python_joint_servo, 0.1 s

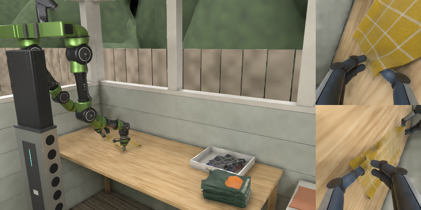R joints 11 -4 73 6 -63 -60, 473 -202 839, 53 52 -67, 45 50 74, 12, tips 0 -16 145, 12 13 146, -12 13 146. L joints -10 22 36 20 -50 3, 635 92 837, 73 -15 -67, -68 -27 -68, 11, tips 0 16 145, 12 -12 146, -12 -13 146. Torso joints 837. Base. Camera -1069 -1408 1659, 84 48 -25, 49 -87 -2
right.servo_j([0.199, -0.077, 1.268, 0.113, -1.096, -1.053])
right.gripper.move(0.012)
right.move_thumb(0.000, -0.016, 0.145)
right.move_index(0.012, 0.013, 0.146)
right.move_middle(-0.012, 0.013, 0.146)
left.servo_j([-0.168, 0.383, 0.634, 0.355, -0.877, 0.057])
left.gripper.move(0.011)
left.move_thumb(0.000, 0.016, 0.145)
left.move_index(0.012, -0.012, 0.146)
left.move_middle(-0.012, -0.013, 0.146)
torso.move(0.837)
base.move(0.000, 0.000, 0.000)

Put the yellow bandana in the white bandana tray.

right.servo_j([0.190, -0.086, 1.285, 0.113, -1.102, -1.044])
right.gripper.move(0.021)
right.move_thumb(0.000, -0.020, 0.145)
right.move_index(0.012, 0.018, 0.146)
right.move_middle(-0.012, 0.018, 0.146)
left.servo_j([-0.165, 0.381, 0.647, 0.352, -0.888, 0.059])
left.gripper.move(0.021)
left.move_thumb(0.000, 0.020, 0.145)
left.move_index(0.012, -0.018, 0.146)
left.move_middle(-0.012, -0.018, 0.146)
